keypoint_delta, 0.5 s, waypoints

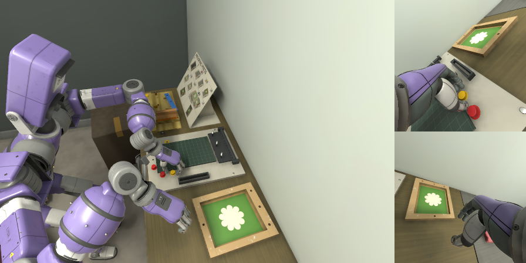R -72 633 262, 0 100 0, 95 0 -30, 47, tips 15 16 124, 21 78 125, 4 78 126, -12 79 122. L -111 790 535, 0 100 0, -100 0 3, 32, tips 15 -23 124, 24 -70 126, 6 -71 126, -10 -40 65. Base. Camera 822, 0 71 71, 100 0 0

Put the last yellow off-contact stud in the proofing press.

R500500500495500502504500499t500500500i500500500m500500500r500499500 L491476521495499500504499500t500501500i500500500m500500500r500500500 B500500500
